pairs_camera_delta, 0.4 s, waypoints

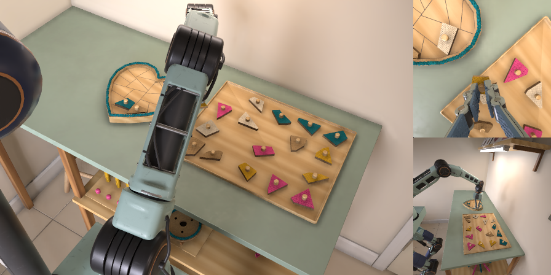R -26 -122 1262, -3 66 75, 85 -38 37, 12. Base. Camera 974, 4 -66 -75

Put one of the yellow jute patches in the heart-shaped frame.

position x=-137 y=-29 z=+19 rotation rx=-0.6 ry=+18.0 rz=+21.1 grip=-12
